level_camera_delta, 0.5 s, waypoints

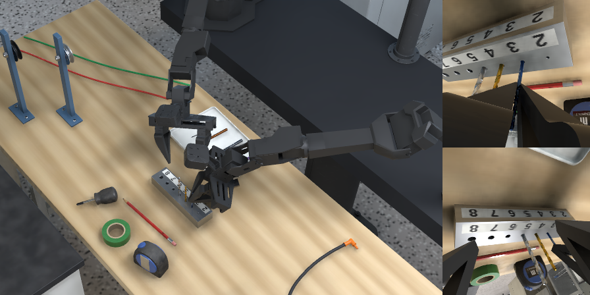R -45 1313 1050, 2 81 -59, 95 -20 -24, 66. L -21 1322 950, -63 77 -2, 5 2 -100, 2. Camera 1383, 3 77 64, 100 -3 0

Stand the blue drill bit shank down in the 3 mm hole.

R500500500 L500502500499501500498
